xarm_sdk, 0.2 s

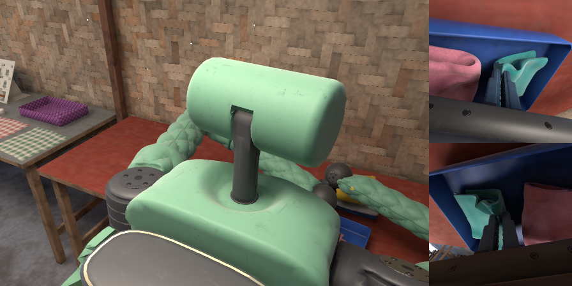R 643 0 838, -12 41 -90, -11 -91 -40, 8. L 562 10 839, 23 37 -90, 11 91 40, 4. Base. Camera -302 -152 1644, 76 42 -49, 49 -87 0
right.set_servo_cartesian([642.6, -0.5, 838.2, -156.0, 9.2, -3.0])
right.set_gripper_position(62)
left.set_servo_cartesian([561.8, 10.2, 839.0, 156.1, 9.4, 168.7])
left.set_gripper_position(29)
base.move(0.0, 0.0, 0.0)

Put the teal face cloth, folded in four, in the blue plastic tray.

right.set_servo_cartesian([641.8, -9.2, 836.7, -154.8, 9.0, -2.8])
right.set_gripper_position(35)
left.set_servo_cartesian([560.2, 1.4, 836.6, 155.1, 9.0, 168.5])
left.set_gripper_position(9)
